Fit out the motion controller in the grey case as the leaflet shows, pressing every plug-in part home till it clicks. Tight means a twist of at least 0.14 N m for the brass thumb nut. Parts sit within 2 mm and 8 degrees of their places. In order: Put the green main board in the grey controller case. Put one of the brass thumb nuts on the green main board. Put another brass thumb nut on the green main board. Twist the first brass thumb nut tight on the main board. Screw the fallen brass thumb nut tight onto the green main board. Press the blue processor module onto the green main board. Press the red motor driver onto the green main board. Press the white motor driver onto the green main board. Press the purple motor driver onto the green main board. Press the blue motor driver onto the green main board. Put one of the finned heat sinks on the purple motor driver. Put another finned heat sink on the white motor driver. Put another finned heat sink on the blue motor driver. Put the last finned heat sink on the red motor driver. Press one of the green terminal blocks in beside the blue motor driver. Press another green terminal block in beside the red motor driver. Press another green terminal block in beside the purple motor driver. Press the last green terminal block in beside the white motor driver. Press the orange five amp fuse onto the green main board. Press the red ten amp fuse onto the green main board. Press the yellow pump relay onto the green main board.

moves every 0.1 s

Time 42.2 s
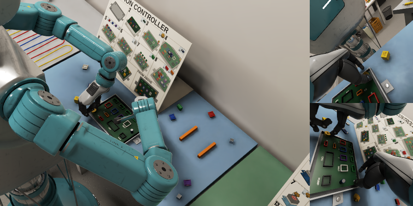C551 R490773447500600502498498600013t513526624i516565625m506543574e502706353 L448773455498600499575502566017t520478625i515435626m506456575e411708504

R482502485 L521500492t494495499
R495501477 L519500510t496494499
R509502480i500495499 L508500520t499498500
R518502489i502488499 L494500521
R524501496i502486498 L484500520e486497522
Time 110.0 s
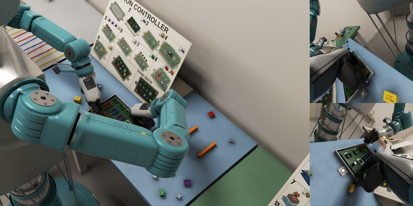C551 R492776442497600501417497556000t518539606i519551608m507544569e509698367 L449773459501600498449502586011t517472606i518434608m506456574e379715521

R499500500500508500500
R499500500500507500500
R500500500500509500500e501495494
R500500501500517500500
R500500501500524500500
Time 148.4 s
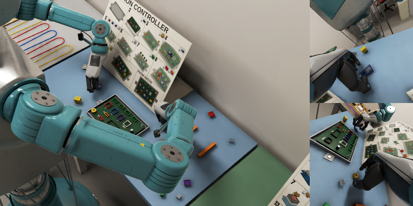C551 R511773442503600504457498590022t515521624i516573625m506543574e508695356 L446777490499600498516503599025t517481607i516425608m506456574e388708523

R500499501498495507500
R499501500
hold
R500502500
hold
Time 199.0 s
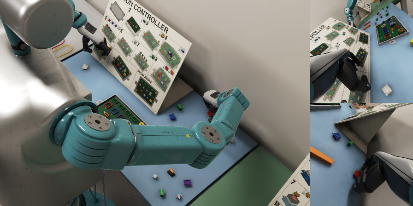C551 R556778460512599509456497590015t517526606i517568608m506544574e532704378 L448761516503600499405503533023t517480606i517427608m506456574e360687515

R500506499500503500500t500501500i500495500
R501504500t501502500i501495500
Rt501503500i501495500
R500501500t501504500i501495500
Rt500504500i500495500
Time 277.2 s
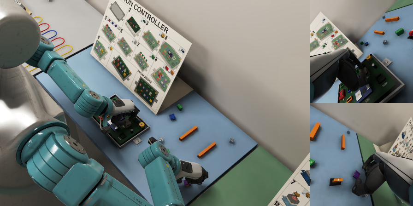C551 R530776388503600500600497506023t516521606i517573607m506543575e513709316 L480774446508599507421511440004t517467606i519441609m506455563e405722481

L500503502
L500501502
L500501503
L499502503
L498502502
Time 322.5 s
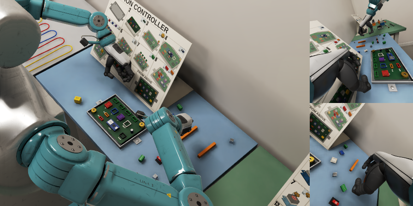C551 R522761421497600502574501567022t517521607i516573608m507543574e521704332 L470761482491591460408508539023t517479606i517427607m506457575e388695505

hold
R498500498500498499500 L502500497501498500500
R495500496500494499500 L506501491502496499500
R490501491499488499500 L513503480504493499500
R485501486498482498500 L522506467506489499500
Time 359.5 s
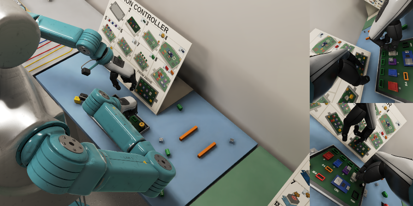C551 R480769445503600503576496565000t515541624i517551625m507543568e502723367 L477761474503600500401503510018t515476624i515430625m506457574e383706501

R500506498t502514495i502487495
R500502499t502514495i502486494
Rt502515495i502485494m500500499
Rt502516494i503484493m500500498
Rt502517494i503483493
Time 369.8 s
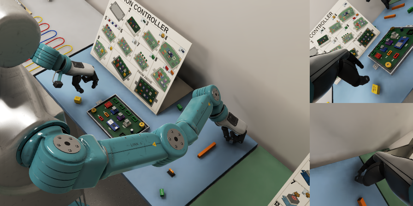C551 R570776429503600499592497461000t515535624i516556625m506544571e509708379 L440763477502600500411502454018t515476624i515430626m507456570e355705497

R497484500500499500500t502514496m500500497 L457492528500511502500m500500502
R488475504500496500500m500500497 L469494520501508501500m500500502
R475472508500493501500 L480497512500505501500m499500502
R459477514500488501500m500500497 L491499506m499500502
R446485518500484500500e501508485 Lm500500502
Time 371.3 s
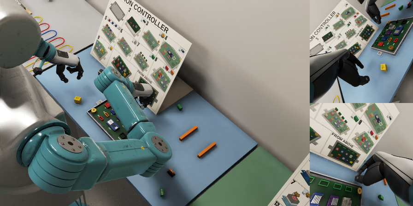C551 R493764455503600501592497538000t515535624i516557625m506544563e500719379 L428761485500600500407500464018t515476624i515430626m506457574e340688498

R435500521500481500500 L500500500
R438501521500482501500e477498524
R449505517500485501500e480497521
R462509513500488500500e483499514
R478511507500493501500e488502506
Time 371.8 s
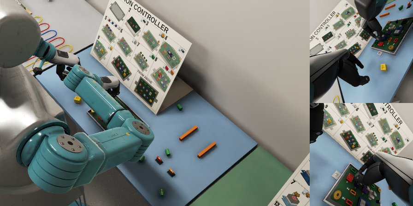C551 R463766465503600501577497564000t515535624i516557625m506544563e488718390 L428761485500600500407500464018t515476624i515430626m506457574e340688498

R490510503500497501500e494503502
R497507501
hold
R500501500
hold
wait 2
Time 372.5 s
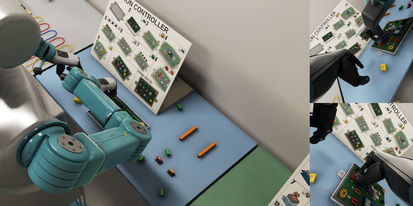C551 R461769466502600501576497565000t515535624i516557625m506544563e486719391 L428761485500600500407500464018t515476624i515430626m506457574e340688498

R501503500502501500500
R501505500504503501500
R501505499
R500504500502501500500
hold
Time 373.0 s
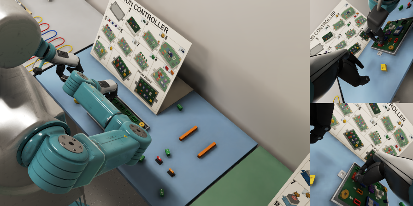C551 R462771466502600506578495563000t515535624i516557625m506544563e486721389 L428761485500600500407500464018t515476624i515430626m506457574e340688498

hold
hold
R500503499t503519493i503482493m500501500
R500505499t503522491i504479491
R500508499
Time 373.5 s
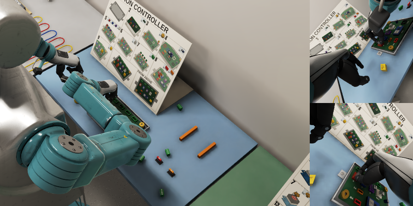C551 R462771466502600506578495563000t515536624i516557625m506545563e486721389 L428761485500600500407500464018t515476624i515430626m506457574e340688498

R500510498m500500499
R500511498
hold
R500510498
R500509498
R501504499
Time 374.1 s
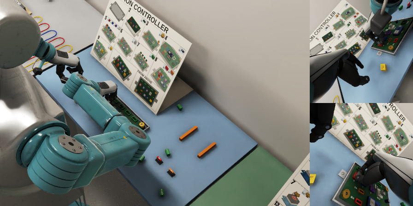C551 R461772466502600507578494563000t515537623i516557625m506545562e486722389 L428761485500600500407500464018t515476624i515430626m506457574e340688498

R501499500
R501499500
hold
R500500500
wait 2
R500499500t501511497i502488496
R500498500t499500500i500499500
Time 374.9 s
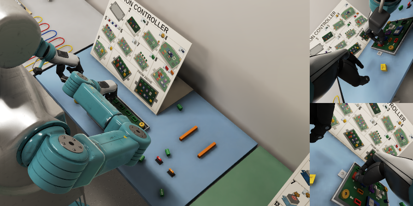C551 R462771466502600506578495563001t515536624i516557626m506545562e486721389 L428761485500600500407500464018t515476624i515430626m506457574e340688498

R500493500t500499500i500501500
R501487499500499500500t500499500i500501500
R503483494500495500500t501499499i500502499
R508486487499489500500t500496500i499505500m500500502e525493488 L501500499500501500500
R516492475499478500500t500490500i499510500m500499505e542490472 L506501494500503500500
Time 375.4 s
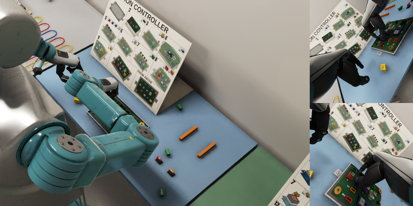C551 R464765462501600505570495571006t515532624i516562625m506545564e491720387 L428761485500600500406500465018t515476624i515430626m506457574e340688498

R522498463499467500500i499509500m500497506e555486454 L513502486500505500500
R527500453499460500500m500499506e561478439 L524503473501509500500
R529501448499456500500m500500504e558467432 L534504461501514500500
R530501446499454500500i500501500m500501504e551457431 L542504453500518499500
R529501446499454500500m500501503e540449438 L545505449500519499500
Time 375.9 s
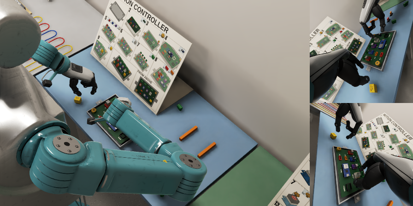C551 R478765437499600504502496600017t515524624i515570625m506543572e520706357 L444763467501600500401501487018t515476624i515430626m506457574e353702499

R527500451499457500500m500500502e530444454 L542504451500517500500
R525500456499461501500m500500502e522440473 L538503456500516500500
R521500464500468501500e515441491 L532503464500513499500
R517499475500477501500e509450504 L524503474500510499500
R513499481500483500500e505460510 L516502481500507500500
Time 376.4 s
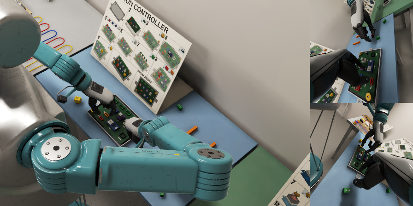C551 R488765418497600503447496585017t515524624i515570625m507543574e530678344 L461765448501600501401501511018t515476624i515430626m506457574e377714495

R512501484499486499500e502475508 L513502484499506500500
R512501485499487499500e500493495 L514501484499506499500
R510500485499486500500 L515501484500506499500
R509500482500484500500 L516501482500506500500
R516501471500475500500e495523468 L525503471500510500500
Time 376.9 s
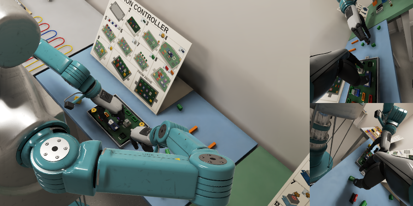C551 R494765409498600502426497567017t515524624i515570625m507543574e530676339 L469766438501600500403501522018t515476624i515430626m506457574e387717492

R524501458500464499500e494519469 L537504458500515499500
R529501450500457500500e496509479 L544505450500518499500
R529502449500455500500e498502490 L545505449500519500500
R525508456500460500500e500501499 L538506457499516499500
R520514465500468499500 L530507467499512499500
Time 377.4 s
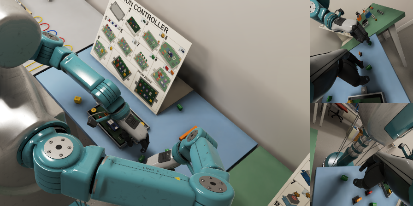C551 R507767385496600501400496502017t515524624i515570625m507543574e528681329 L490769415502600499414502550018t515476624i515430626m506457574e414718479

R513517477499480499500 L518508480500507499500
R507515489499490499500 L508508491500503499500
R502510496499496499500 L502506498
R500505499 L500503501
L500501500
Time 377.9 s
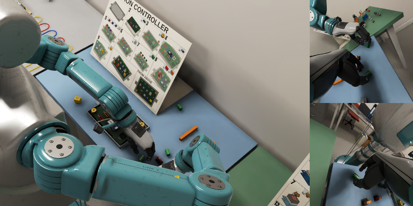C551 R509772380497600500401497488017t515524624i515570625m507543574e528683331 L493771411503600499416503554018t515476624i515430626m506457574e419718474

L500501500
hold
hold
R500503501t500503500i500496500 L499503501t500497501i500505500
R500505501t500504500i500495500 L498506501500500501500t500496501i500506500
R500507501i500495500 L498508501t500496500i500506500
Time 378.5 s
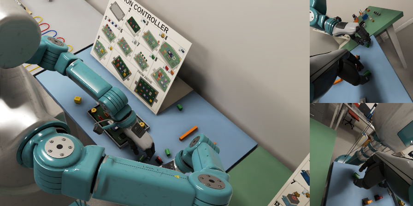C551 R510773380497600500401497489014t515527624i515567625m507543574e528684331 L493773411502600499416502554014t515474625i515434626m506457574e419719473

R500507501500500499500t500503501i500495500 L498507500499499501500t500494500i500506500
R500506500t500503501i500495500 L499506500t500494500i500506500
R500504500t500504500i501495500 L500505500i500506500
R500502500t500506500i501494500 L500503500t500495500i501507500
R500501500t500506500i501495500 Lt500494500i501507500
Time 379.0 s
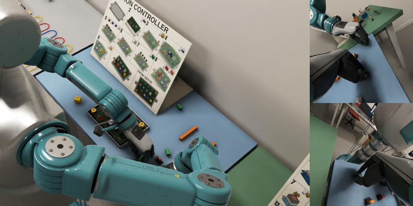C551 R510776380498600500401498488005t515532625i516560626m507543574e528685332 L493776411501600498415502553003t515467625i516442626m506457574e418720473

Rt500505500i500495500 Lt500498499i500503499
Rt500502499i500497499 Lt501494498i502508497m500500499
Rt500506498i501492497m500500499 Lt501489496i502513494m500500497
Rt501511496i502487495m500500497 Lt502484494i502512494
Rt501513495i502487495 Lt502484495m500500497
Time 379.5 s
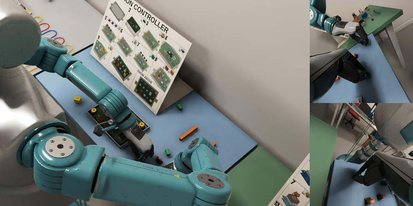C551 R510776380498600500401498488001t515534624i516557625m507543573e528685332 L493776411501600498415502553001t515466624i516445626m506456572e418720473

Rt501514495i502487495m500500497 L500499500m500500497
Rm500500497 L500492500t501487496m500500497
Rm500500497 L499483503500498500500
Rt502513496m500500497 L496475513500491500500t502487496m500500497e495493513
L492471525500483500500
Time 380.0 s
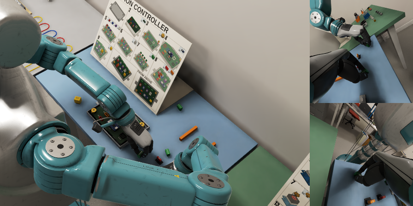C551 R510776380498600500401498489000t515535624i516557625m507544568e528685332 L492770413502600498413502549000t515465624i516444626m506456568e417718476

R500500500m500500497 L486477541501473500500
L481486553501464500500m500500497
Rm500500497 L478493561500458500500
L477498564500456500500
L477501564501456500500m500499498e468507507
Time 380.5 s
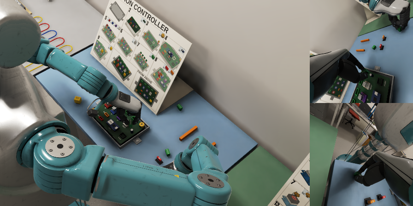C551 R510776380498600500401498489000t515535624i516557625m507544564e528685332 L482762441503600499401502487000t515465624i516444626m506456564e400722483

Rm500501498 L478502561501457501500
L482504551501464501500
L486508539501473501500
L492511523501484500500
L496511510501493500500
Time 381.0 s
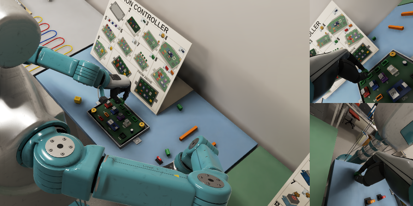C551 R510776380498600500401498489001t515535624i516557625m507545563e528685333 L474765464502600501423502436001t515465624i516444626m506455563e390725484

L499508502
L500506500
hold
L500502500
hold
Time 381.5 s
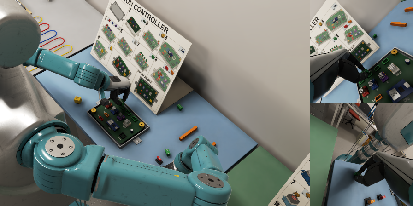C551 R510776380498600500401498488001t515535624i516557625m507545562e528685333 L474768465502600502424503435001t515465624i516444626m506455563e390725483

hold
hold
L500504500499499502500
L500507500499499503500
L501507500500499503500
L500505500
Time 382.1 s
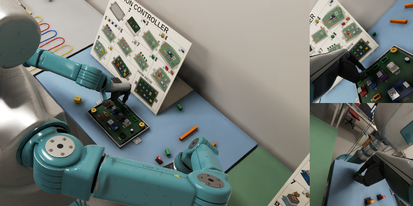C551 R510776380498600500401498488001t515535624i516557625m507545562e528685333 L474770465498600501425500434001t515465624i516444626m506455563e391726483

L500503500
L500502500
L500502500
hold
L500502500
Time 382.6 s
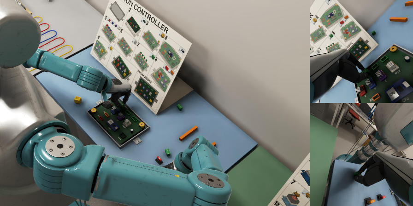C551 R510776380498600500401498488001t515535624i516557625m507545562e528685333 L474771465498600501425500434001t515465624i516444626m506455563e391726482

L500502500
L500502500
hold
hold
hold
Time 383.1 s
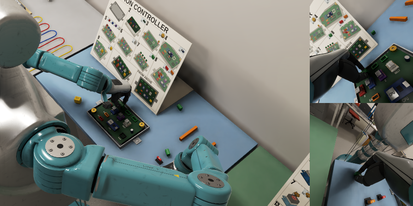C551 R510776380498600500401498489001t515535624i516557625m507545562e528685333 L474772465498600501425499434001t515465624i516444626m506455563e391726482

L500502500t503481493i504519492
L499504499t503479492i504521491
L499507499t502478492i501522490
L499510498i498522490e499501500
L498511499t503479492e499500500
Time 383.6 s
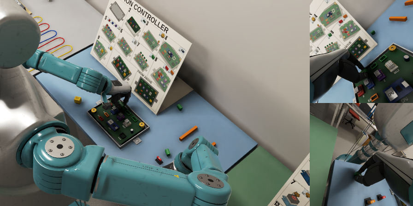C551 R510776380498600500401498488001t515535624i516557625m507545562e528685333 L474773464499600502425500434000t514464624i516444625m506455563e390726482

L497511500t505479492
hold
L497509500t503479492
L499504500
L500500501
L500500501
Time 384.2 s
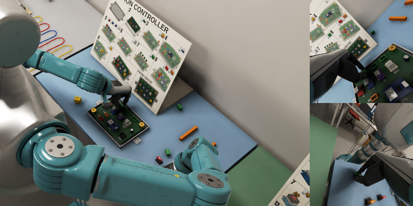C551 R510776380498600500401498488001t515535624i516557625m507545562e528685333 L474773464499600501425500434000t514464624i516444626m506455563e391726482

hold
hold
R500492501500501500500 L500500501t502489497i502512496
R499484503500502500500 L500498501t499500500i500501500
R496476510500508500500 L500492500t500501500i500499500
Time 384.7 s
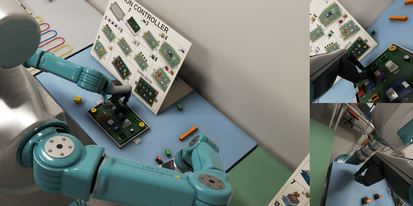C551 R509771381498600500400498491001t515535624i516557625m507545562e528683331 L474772465498600501425499434002t514466624i516443626m506455563e391726482

R490472520500516500500 L498486501t500501500i500499500
R484476534500527500500e502488499 L493480505500502500500t500501499i500498499
R479485544500536501500 L485480511500505500500t500504500i499494500m500500502
R476493551500542501500 L472485521500509499500t501510500i499489500m500501505
R476497552501542500500 L461492527500512499500i499490500m500503506e448475528
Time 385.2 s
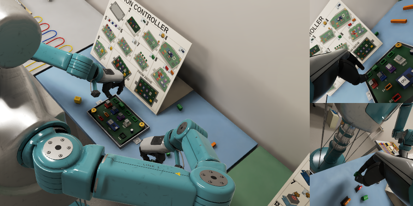C551 R500763402499600500412499547001t515535624i516557625m507545562e529679332 L465764471499600502419501441012t514473624i515435626m506456566e383722489

R479499542501534500500t503513496 L463496525499511499500m500501506
R485500530501524501500e503490522 L472498520499509500500m500499504
R489501523501519500500 L478498516500508500500m500499504
R491501522501518500500 L478498516500507499500m500500502
R488500522501518500500e501491523 L477498516500507499500m500500502
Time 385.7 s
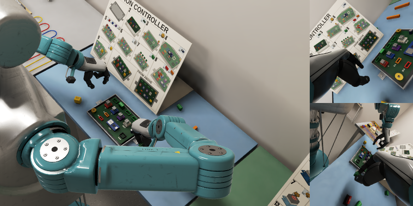C551 R493763417499600501439498579001t516535624i516556625m507545562e530674343 L451762481501600501411502455018t515477624i515430625m506457572e362710497

R487500522501518501500e499507515 L478499516500507500500m500500502
R487500523500519501500e498524503 L480499515499506500500
R489500524500520500500e496534499 L480498514499506499500
R491499524501520499500e493536502 L480498514500506499500
R488500530501524499500e490539511 L480499514500506500500
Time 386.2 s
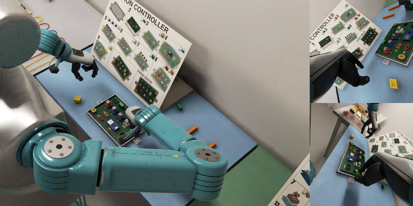C551 R487763429500600502469498595001t516535624i516556625m507545562e529685348 L440761488502600501406502466018t515477624i515430625m506457574e349697499

R482501542500534500500e483547529 L482500513500506500500
R477500552501542500500e473551548 L487499510500504500500
R475499556501546499500e462547561 L493499506499502500500
R474499556501546499500e452538567
R474500554501544499500e444528569
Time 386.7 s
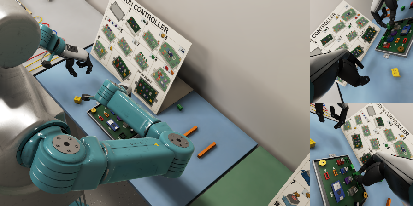C551 R475763457501600502542498591001t516535624i516557625m507545562e513707373 L436761492502600500404502471018t515477624i515430625m506457574e343691499

R476502548501540499500e442519561
R481506538500532499500
R487508525500522499500
R494509512500511499500
R498509504500504500500
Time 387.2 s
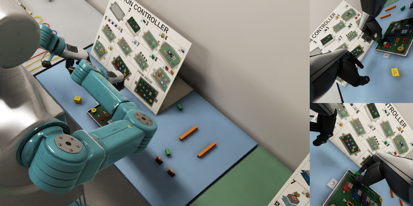C551 R468766471502600502576497565001t516535624i516557625m507545562e491713394 L436761492502600500404502471018t515477624i515430625m506457574e343691499

R500508501t501513496
R500505500
R500503500
R500502500
hold
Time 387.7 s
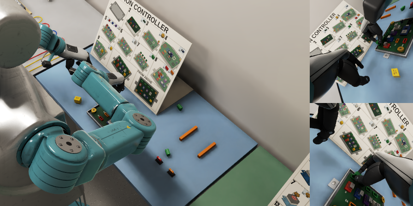C551 R468768471502600502576497565001t516535624i516557625m507545562e490714394 L436761492502600500404502471018t515477624i515430625m506457574e343691499

hold
hold
R500504500498500499500
R500507500496500499500
R500507501
R500505501498500500500
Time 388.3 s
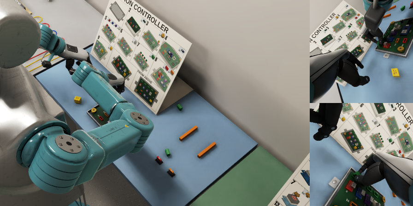C551 R468770471503600498576499565001t516535624i516557625m507545562e488714395 L436761492502600500404502471018t515477624i515430625m506457574e343691499

R500503500
R500502500
R501502500
hold
R500502500
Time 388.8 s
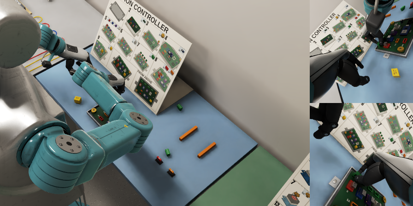C551 R468771471503600497576500565001t516535624i516557625m507545562e487715395 L436761492502600500404502471018t515477624i515430625m506457574e343691499

R500503500
hold
hold
hold
R500502499t501518494i503481492
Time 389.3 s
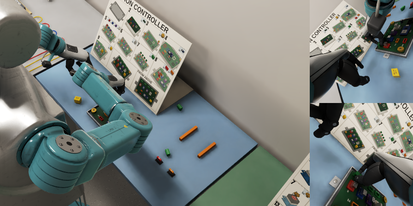C551 R468772471503600497576500565001t516535624i516557625m507545562e487715395 L436761492502600500404502471018t515477624i515430625m506457574e343691499

R500504499t501521492i504478490
R499507499t502521492
R499510498
R499511498
R499511498
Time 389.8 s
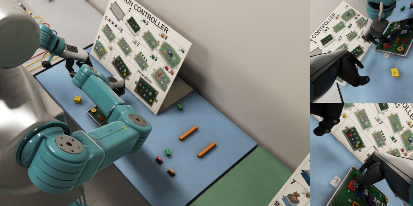C551 R468773471503600498576499565000t515536624i517557625m507545562e487715394 L436761492502600500404502471018t515477624i515430625m506457574e343691499

R499510498
R499509498
R499504499
R500500500
R500500501
R499500500 L500500500
hold
